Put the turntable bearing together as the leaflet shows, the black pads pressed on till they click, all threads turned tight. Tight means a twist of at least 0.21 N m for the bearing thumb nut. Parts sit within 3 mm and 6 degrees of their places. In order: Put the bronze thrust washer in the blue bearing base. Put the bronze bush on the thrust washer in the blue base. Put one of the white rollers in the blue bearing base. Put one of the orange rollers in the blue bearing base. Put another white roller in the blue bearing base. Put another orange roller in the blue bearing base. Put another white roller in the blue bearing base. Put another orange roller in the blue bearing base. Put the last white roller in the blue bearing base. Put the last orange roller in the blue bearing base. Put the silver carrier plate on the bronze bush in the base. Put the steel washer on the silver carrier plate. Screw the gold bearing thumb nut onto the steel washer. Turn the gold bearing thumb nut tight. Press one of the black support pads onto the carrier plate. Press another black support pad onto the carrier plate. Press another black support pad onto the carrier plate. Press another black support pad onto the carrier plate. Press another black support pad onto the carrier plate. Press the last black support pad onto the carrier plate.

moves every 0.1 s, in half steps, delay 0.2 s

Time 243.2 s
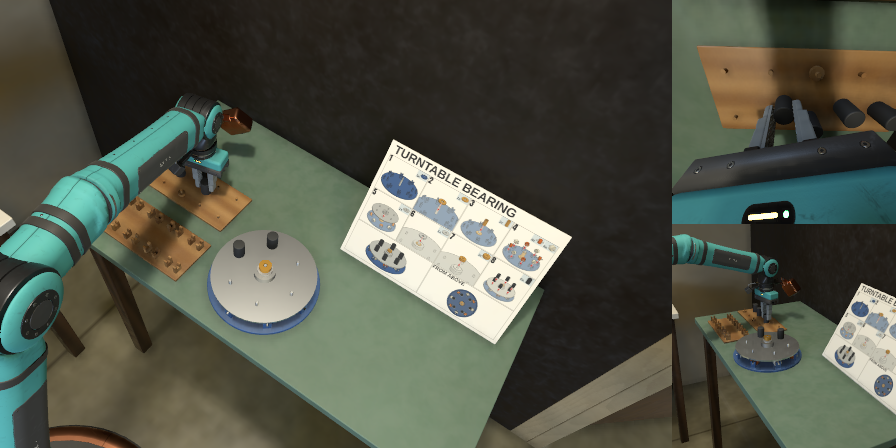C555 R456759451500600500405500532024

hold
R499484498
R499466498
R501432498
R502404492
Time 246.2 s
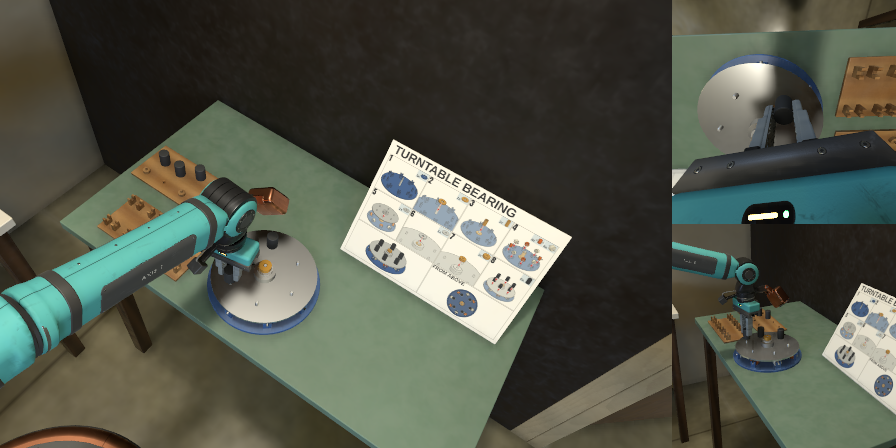C555 R479745382500600500407500537024

hold
hold
hold
hold
hold
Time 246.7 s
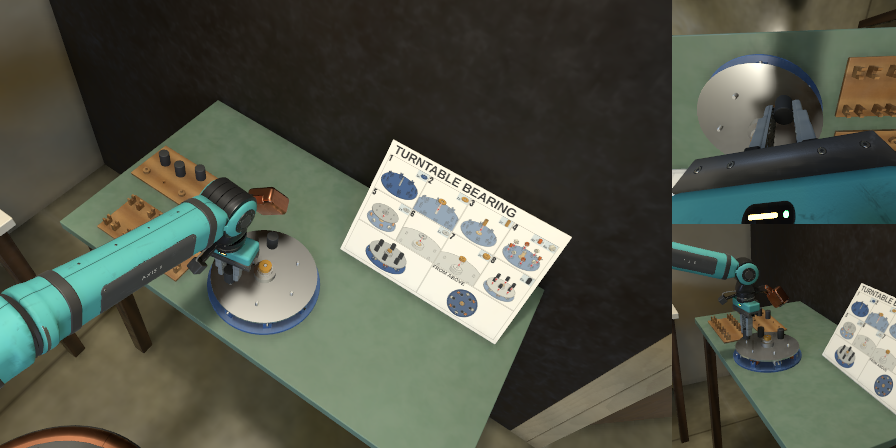C555 R479745382499600500407500537024

R498500499
R498506499
R498512499
R499516498
R499516498
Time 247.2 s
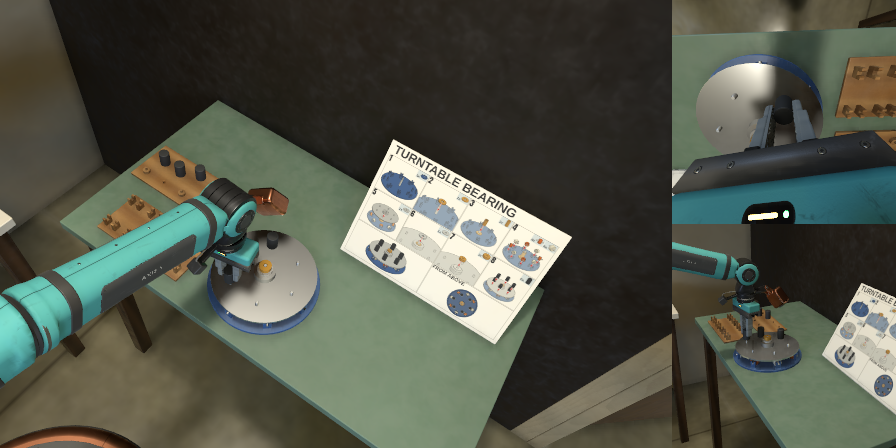C555 R478746382499600500407500537024

R499516498
R499514498
R498514499
R498512499
R498514499
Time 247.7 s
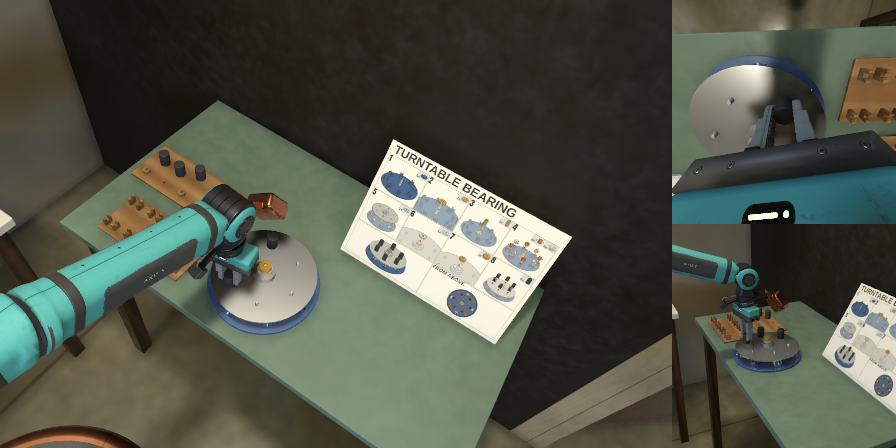C555 R479750382500600500407500537024

R498516499
R498518499
hold
R499516498
R499510498
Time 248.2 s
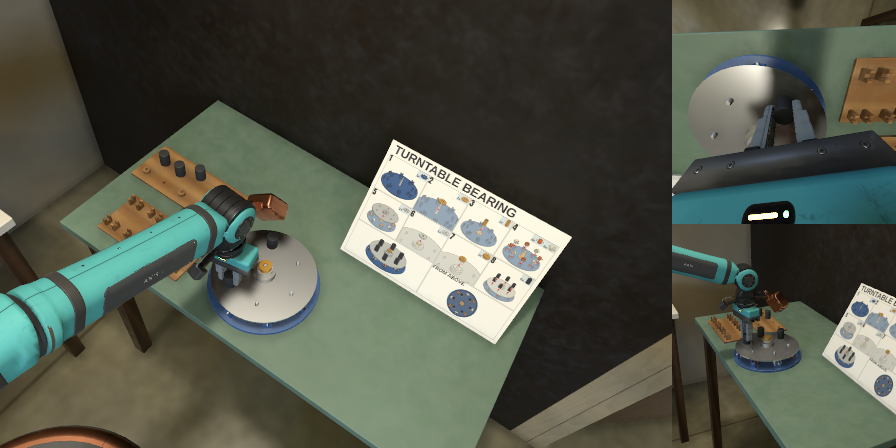C555 R479750382500600500407500537024

R499504498
R499500498
R499498498
R499496498
hold
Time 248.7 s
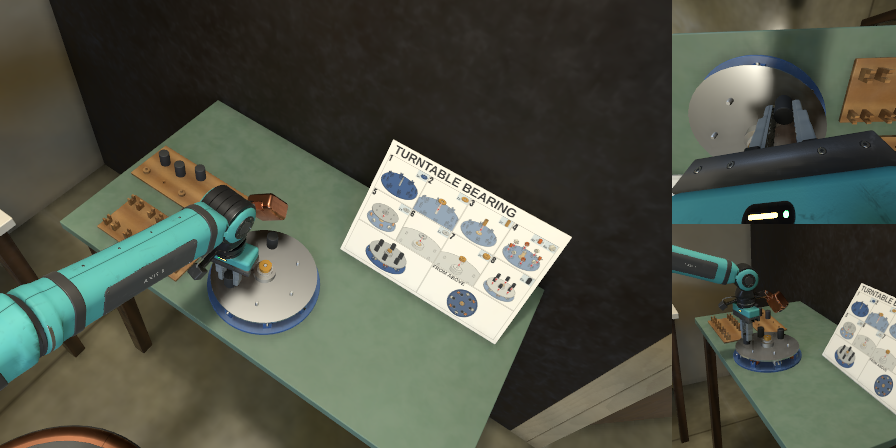C555 R479750382500600500407500537024

hold
hold
R498496499500500500517
hold
hold
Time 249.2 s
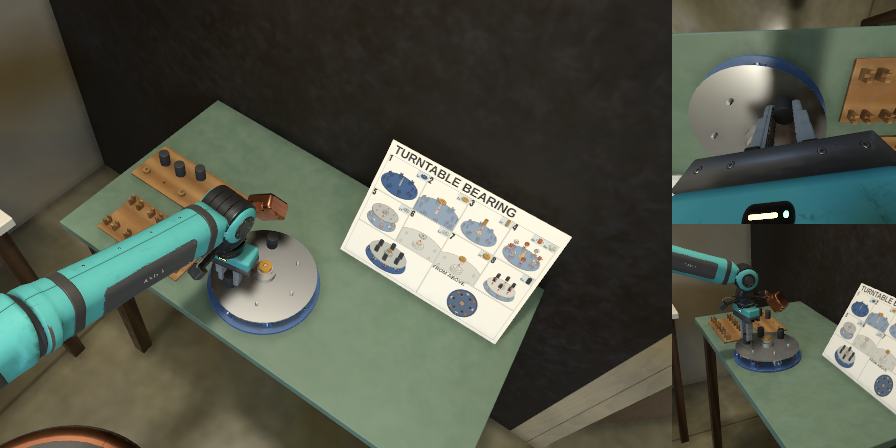C555 R479750382500600500407500537025

hold
hold
hold
R499488498
R498472499
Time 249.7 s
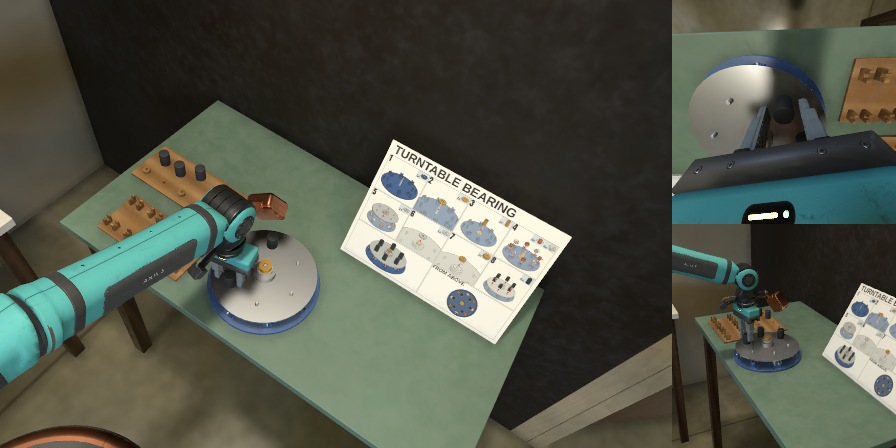C555 R478750382500600500407500537041

R496446505
R493428517500502500500
R481430553500508500500
R468448591500516500500
R457474621500522500500
